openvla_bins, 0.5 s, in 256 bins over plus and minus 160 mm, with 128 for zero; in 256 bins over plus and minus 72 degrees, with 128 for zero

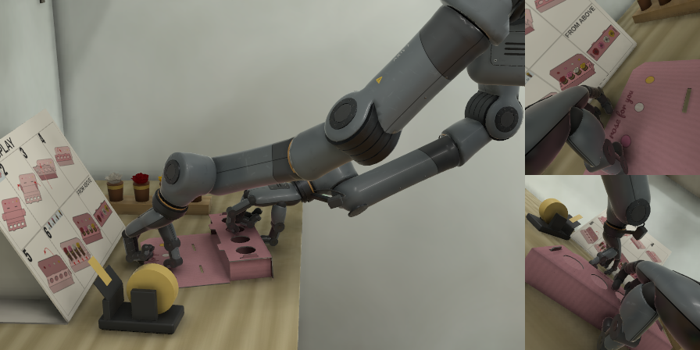R -32 123 1569, -46 87 18, -87 -39 -31, 29, tips 17 15 108, 27 78 108, 6 44 75, -13 41 66. L -206 174 1508, 7 96 27, 92 4 -40, 30, tips 18 -16 108, 27 -80 109, 6 -44 75, -13 -40 67. Base. Camera 618, -1 -95 -30

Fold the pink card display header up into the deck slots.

128 128 128 128 128 128 73 128 128 128 128 127 129 128 128 128 128 128 128 131 97 117 128 127 127 71 128 128 128 128 130 128 128 128 128 128 128 128 128 128 128
